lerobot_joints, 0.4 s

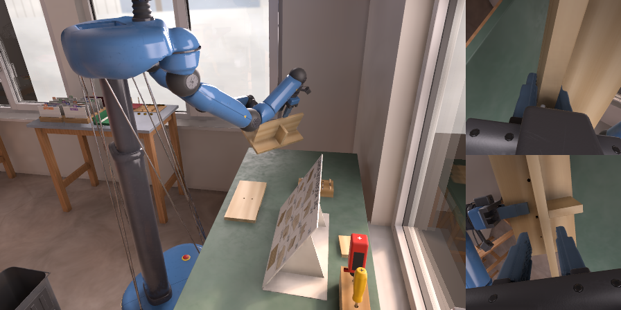R joints -13 45 73 30 -110 -158, 643 20 1056, -2 47 -88, 5 -88 -47, 35. L joints 13 38 46 60 -95 -9, 641 148 919, 5 -88 -48, 5 -48 88, 19. Torso joints 700. Base. Camera -265 -1304 1648, 38 81 -46, 89 -45 -6
{"right_j1.pos": -13.0, "right_j2.pos": 45.3, "right_j3.pos": 73.2, "right_j4.pos": 29.6, "right_j5.pos": -110.3, "right_j6.pos": -157.9, "right_grip.pos": 37, "left_j1.pos": 13.1, "left_j2.pos": 37.6, "left_j3.pos": 46.2, "left_j4.pos": 60.3, "left_j5.pos": -95.4, "left_j6.pos": -9.1, "left_grip.pos": 21, "t1.pos": 699.6, "forward.pos": 0.0, "left.pos": 0.0, "turn_left.pos": 0.0}

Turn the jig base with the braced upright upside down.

{"right_j1.pos": -13.0, "right_j2.pos": 45.1, "right_j3.pos": 73.5, "right_j4.pos": 29.5, "right_j5.pos": -110.2, "right_j6.pos": -157.9, "right_grip.pos": 37, "left_j1.pos": 13.4, "left_j2.pos": 37.8, "left_j3.pos": 45.5, "left_j4.pos": 61.7, "left_j5.pos": -95.7, "left_j6.pos": -9.5, "left_grip.pos": 0, "t1.pos": 743.9, "forward.pos": 0.0, "left.pos": 0.0, "turn_left.pos": 0.0}
